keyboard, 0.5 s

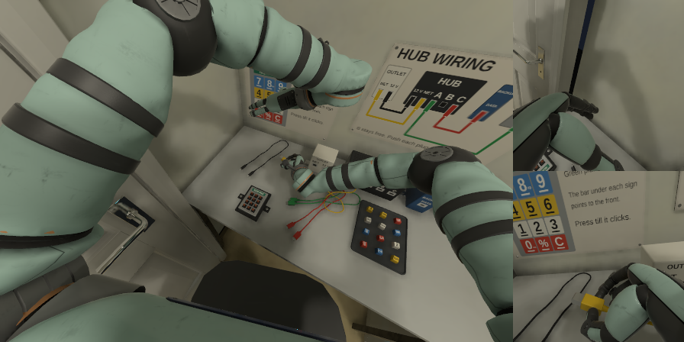R 108 545 462, -57 60 55, 69 0 72, 6, tips 15 25 90, 16 50 92, 5 38 52. L 27 260 438, -24 50 83, 89 -24 40, 81, tips 13 10 103, 18 -89 104, 3 -90 105. Base. Head 11 49. Camera 616, -1 80 60, 100 2 0

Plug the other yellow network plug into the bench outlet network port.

R> d1 r1 s1 x6 L> d2 r1 s2 B 12 39 -0.2
